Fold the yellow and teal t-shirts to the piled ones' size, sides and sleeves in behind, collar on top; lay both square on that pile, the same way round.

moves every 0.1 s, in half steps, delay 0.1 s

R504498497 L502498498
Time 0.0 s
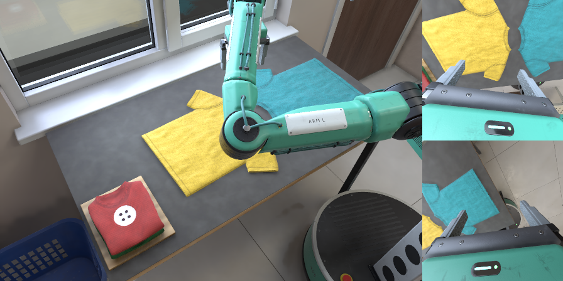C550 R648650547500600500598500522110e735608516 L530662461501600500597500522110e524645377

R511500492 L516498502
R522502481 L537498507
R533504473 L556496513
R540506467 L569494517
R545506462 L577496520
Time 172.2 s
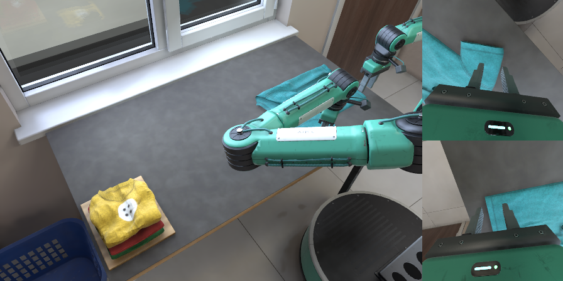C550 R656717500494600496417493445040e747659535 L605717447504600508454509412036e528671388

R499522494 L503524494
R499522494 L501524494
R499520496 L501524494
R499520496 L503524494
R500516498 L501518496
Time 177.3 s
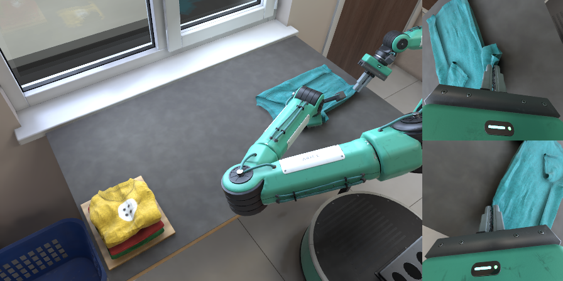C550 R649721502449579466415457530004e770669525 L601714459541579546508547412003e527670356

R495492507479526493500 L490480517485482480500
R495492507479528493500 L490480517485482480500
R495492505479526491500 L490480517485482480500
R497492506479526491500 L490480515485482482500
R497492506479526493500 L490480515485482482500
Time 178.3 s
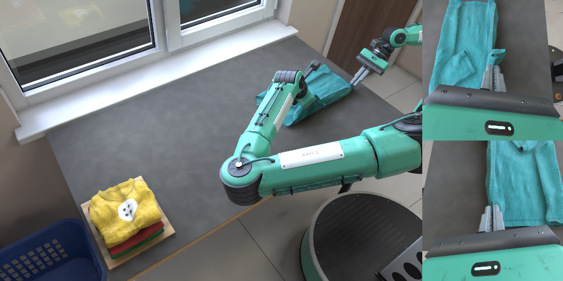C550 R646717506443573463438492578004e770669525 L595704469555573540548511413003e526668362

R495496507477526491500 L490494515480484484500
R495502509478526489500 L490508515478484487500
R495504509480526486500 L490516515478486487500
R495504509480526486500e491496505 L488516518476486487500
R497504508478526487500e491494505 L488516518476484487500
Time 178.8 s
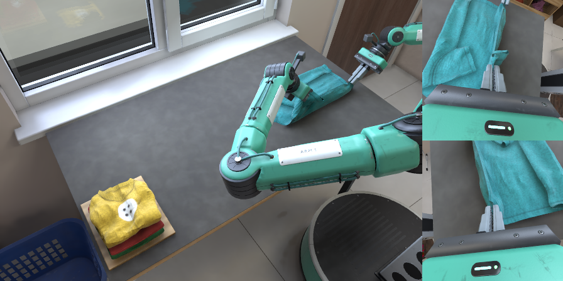C550 R644717508442572462459515590004e769669525 L592704474560572535560487421003e526670367

R497506508478526485500 L488516516476484489500
R497506508478528485500 L488514516477484491500
R495504509478528487500 L488514516477486491500
R495504509478526487500 L490514515477486491500
R495504509480526486500 L490516517475486491500e502500530
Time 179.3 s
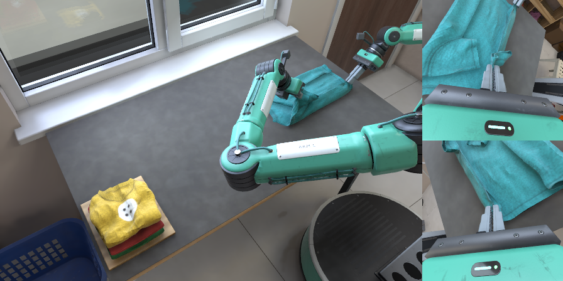C550 R643718511442572462486538592004e767668526 L588708479564572527568464436003e526672374

R497504506480526486500 L488514518475484491500
R497504506478526487500 L488514516475484491500
R495504509478526487500 L488514516475484493500
R495504509478526487500 L488514518475486493500
R497504508478526485500 L488514518475486493500
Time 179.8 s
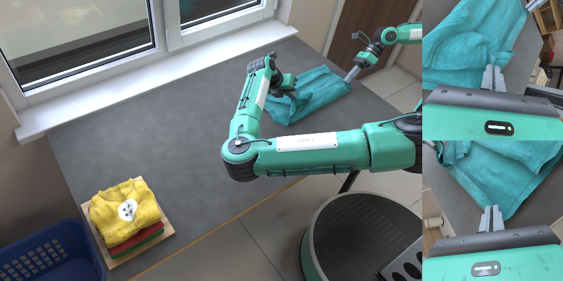C550 R642720513442572462514555582004e766669526 L585713483567572519571445457003e527672382

R497506508478528485500 L490516515475486495500
R495504509480528486500 L490516515475484497500
R495504509480526486500 L490514515475484495500
R495504509478526487500e489498506 L488514516475484495500
R495506507478526487500e489492508 L488514518473486497500
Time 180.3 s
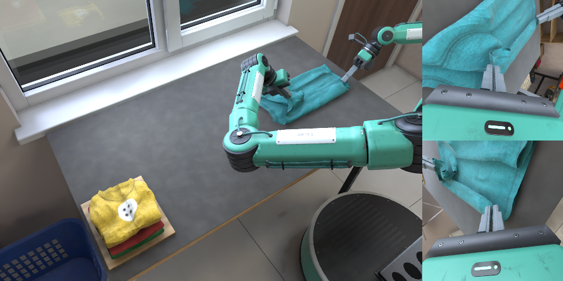C550 R640721516442572462541566563004e764669527 L581717488569572511572434481003e529673389

R495504509478526487500 L488514516474486499500
R497502508480526486500 L490514515476486499500
R499502504489516491500 L493508509486490498500
hold
R500498498500500500500
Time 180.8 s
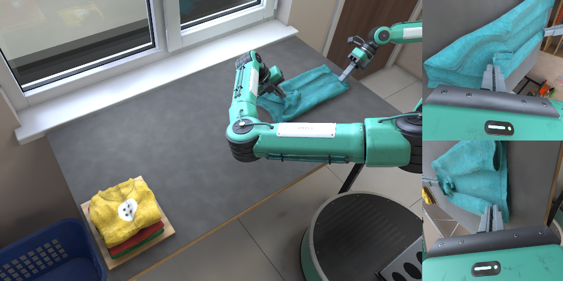C550 R639723518442572462560569540004e762667528 L579721493570572504572430504003e531673397

hold
hold
hold
R500498500500500502500 L498500500
R500498502498500502500 L496500503500500498500
R500500502498500502500 L497500504499500496500
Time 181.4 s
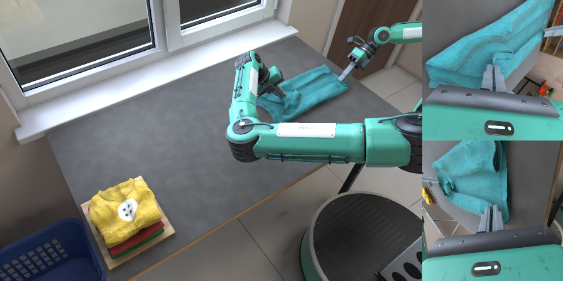C550 R639723519441571462560570539004e762668528 L578721493570572504571430504003e531673397

R500502502498500502500 L497500504
R500500502498500502500 L497502504500500498500
R500498502498500502516 L497500504500500498513
R498496498 L501498504500500498500e501494510
R496494497 L504494501e501494506
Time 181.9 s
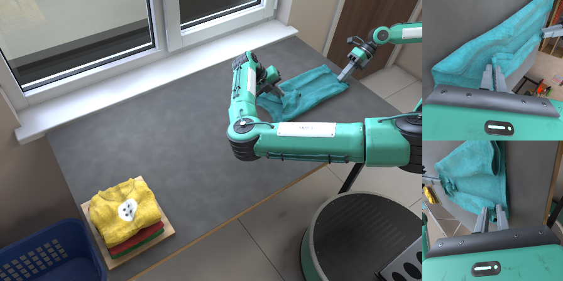C550 R639723520440570460558572538020e762669528 L577722494572570504570428504015e532674399

R495492495 L506492499
R497494496 L504494497
R506496501 L494496497
R515498508 L484498498
R520498512 L480498499
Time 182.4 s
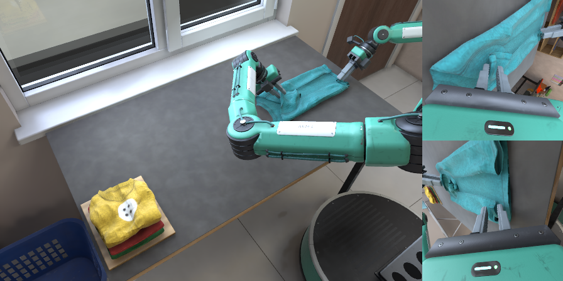C550 R639722520440570460558572538020e762668528 L577721495572570504569428504016e531673399

R520498512 L479498497
R519498510 L479498497
R519500510 L479500497
R522500511 L480500499
R522500511 L479498497
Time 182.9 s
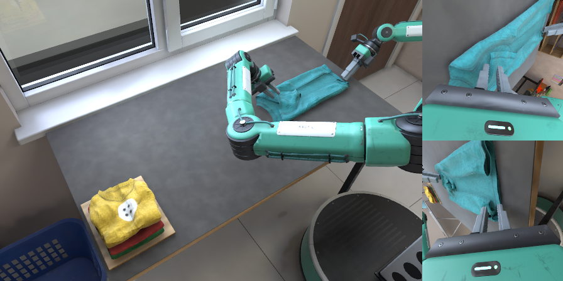C550 R644722523440570460558572538020e766668526 L571721494572570504569428504016e531673398

R520500512 L479498497
R519498510502500500516 L480496499502502502520
R513484504512498496500 L482488500501508508500
R505470495521494493500 L484480502500514514500
R503464492525492491500 L486476502500516518500
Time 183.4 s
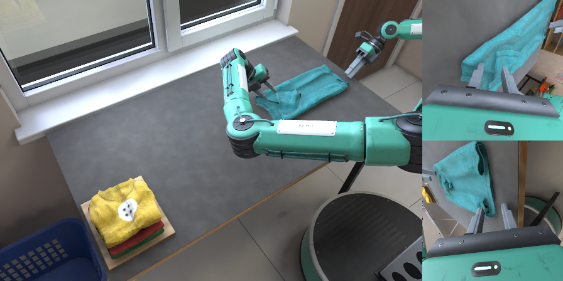C550 R648721526442573464559569543036e770666525 L565719494569572501572431501036e531672399

R505466491525492491500 L486474502500516518500
R503466492523492489500 L484474502501518520500
R503464492522490487500 L484476502503518520500
R503464492522490487500 L484476504502518518500e503470524
R500466488521488487500 L486476502502518518500e503470524
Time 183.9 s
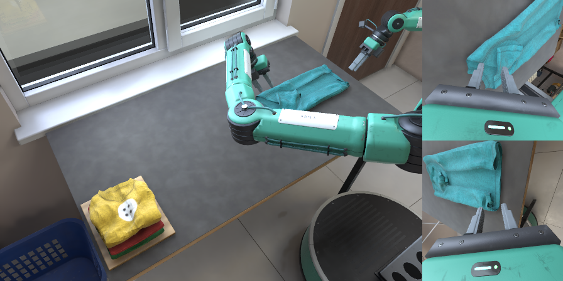C550 R649712524452585477560551561036e768659527 L561713495555583492582444488036e531665405

R487476479523484493500 L490480501504522516500e505476526
R474486471528478498500 L492488501504528512500
R467492466530474500500e456488520 L494492503503530508500
R467492464530474498500e450490521 L494492503503530508500
R467492464528474496500e442494520 L496492501503530510500
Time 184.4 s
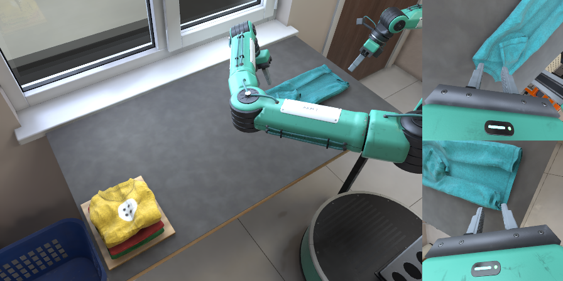C550 R644707517458590491549531582036e760655531 L558710496543589483583454467036e532659411

R467492464526474495500 L496492501505530509500
R467492464526474495500 L494492501505530507500
R465490464525474493500 L494492501505530507500
R465490466523472489500 L496490503505530507500
R467492464521472487500 L496490503507530507500
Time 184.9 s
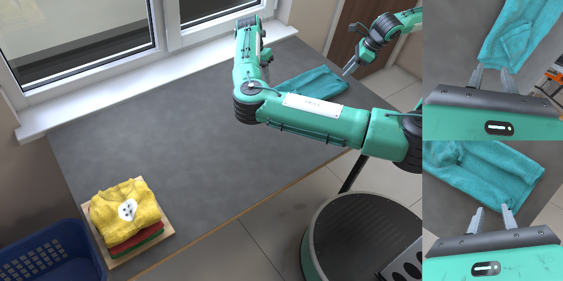C550 R635705508464593504528507596036e744653536 L557708497530593477573462443036e534656416

R467492466519472487500 L494492501507530507500
R467492464519472487500 L494492501507528507500
R467492466517470488500e422476502 L496492501507530507500e503484508
R472492467514472486500 L496492501507528507500
R483494480507484491500 L498492500504516503500
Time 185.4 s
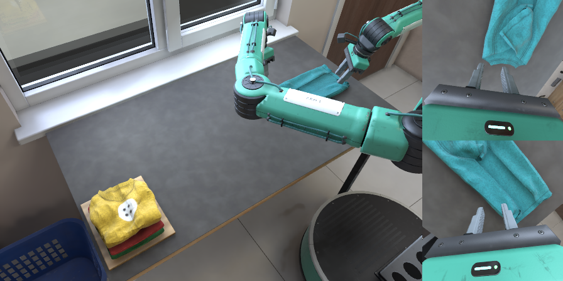C550 R626703499473596511501489599036e723648538 L555706498517596476556471423036e535653417

R495498491
L502498500500502500500
hold
hold
R506512511503490494484
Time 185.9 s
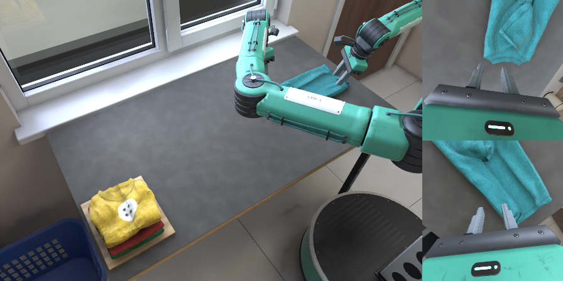C550 R624703497476596512496487599036e717646538 L555706498515596477552472419036e535652418

R509526523504480487500
R510532531502478486500
R510534531500478486500
R512532529500478488500
R510532529500478488500
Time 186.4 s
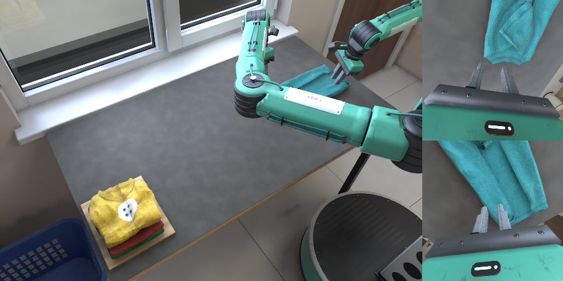C550 R626711504485598510478487597020e718647538 L555706498515596477552472420036e535652418

R510532531498478488500
R510532529496478488500
R514530526496478488500
R515526522497480490500
R516524518497482492500
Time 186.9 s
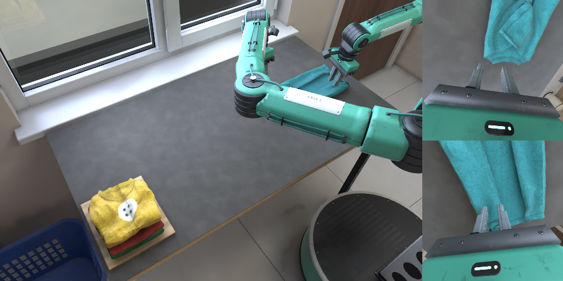C550 R629720512494600506457492590020e719650537 L555706498515596477552472420036e535652418

R516524518495484493500
R520516516497490494500
R522504513500496498500e518494502
R522498511
R522498513
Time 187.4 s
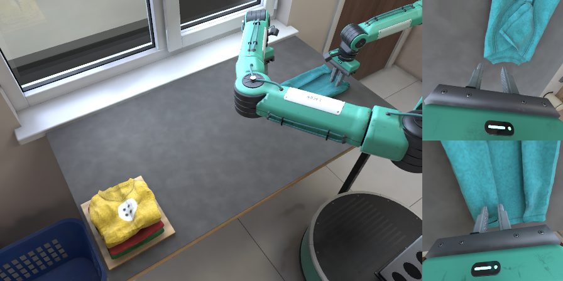C550 R633724517498600503448497585020e722651538 L555706498515596477552472420036e534652418

R524500513
R524500513
R524498513
R522498511
R522498511
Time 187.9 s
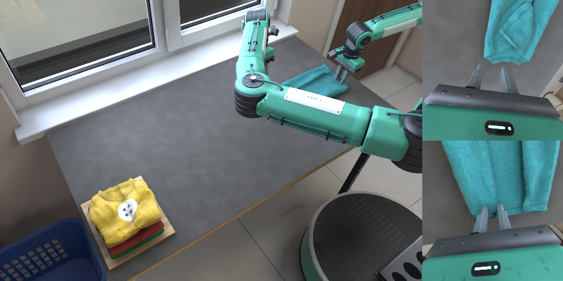C550 R639724521498600503448497585020e729650538 L555706498515596477552472420036e534652418

R524500513
R524500513
R522500513
R522498511
R522496511
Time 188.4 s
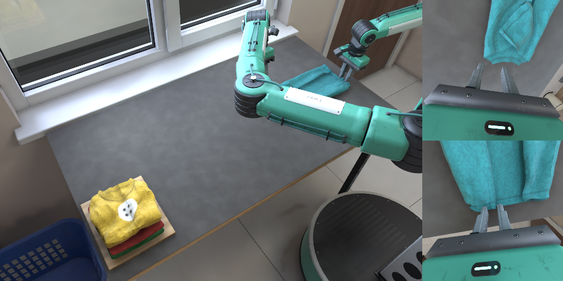C550 R645724525498600503448497585020e735650537 L555706498515596477552472420036e535652418

R519484508502500502500
R517472504
R516464502504500501500
R514462498504500503516e516480498
R500458484507500505500e502478500
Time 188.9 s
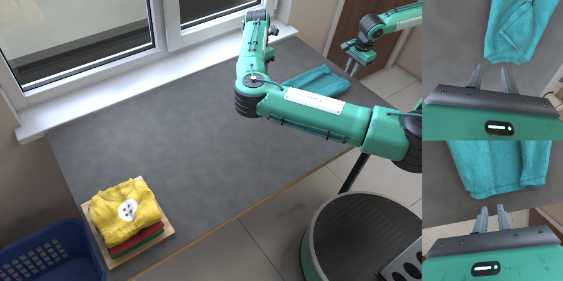C550 R650718526497600505448494585023e741648537 L555706498515596477552472420036e535652418

R486452470509498505500e486476504 Le503498504
R477448461511496505500
R476450459511496507500
R477448461511496507500
R479452464511498505500
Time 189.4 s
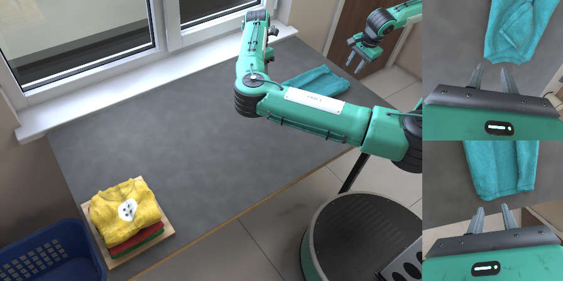C550 R646706518491599514447484583036e739641537 L555706498515596476552472420036e534651418

R487470478506498503500
R495488491
hold
hold
hold
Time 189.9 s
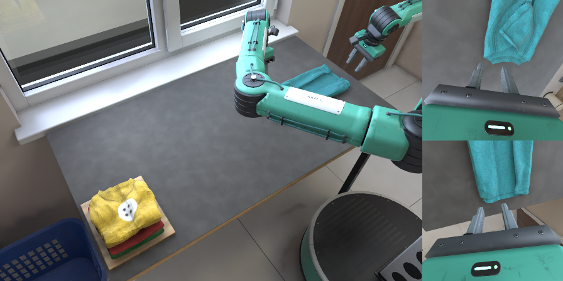C550 R643701514489598517446479582036e736638538 L555706498515596477552472420036e534651418

R500498498 L499498496500498500500 B500501499
R498498500 B500502497
R494498501500498500500 L497498494502498500500 B499503495
R492500501500496500500 L495498491502498500500 B498504493
R492498501500496500500 L492498489500496500500 B498505491
R490498501500496500500 L492498487500494500500 B498506489
